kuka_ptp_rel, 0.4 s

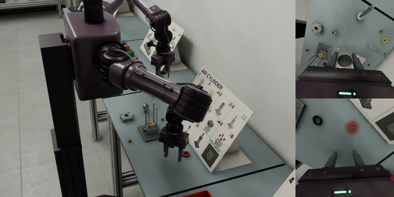R joints 86 61 -124 128 -61 -23 106, 293 -232 40, 0 -1 -100, 71 -71 0, 50. L joints 116 39 -116 125 -72 11 103, 386 138 210, 1 0 -100, 94 34 1, 45. Torso joints 826. Base. Camera -151 -1211 966, 28 81 -52, 95 -32 0

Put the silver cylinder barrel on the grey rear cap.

R: PTP_REL {A1 0.12, A2 -0.02, A3 0.07, A4 0.07, A5 -0.18, A6 0.12, A7 0.14}
L: PTP_REL {A1 3.48, A2 -12.97, A3 9.74, A4 5.92, A5 1.27, A6 6.79, A7 10.88}
L: GRIP(34.8)
SET_torso({t1 -0.9})
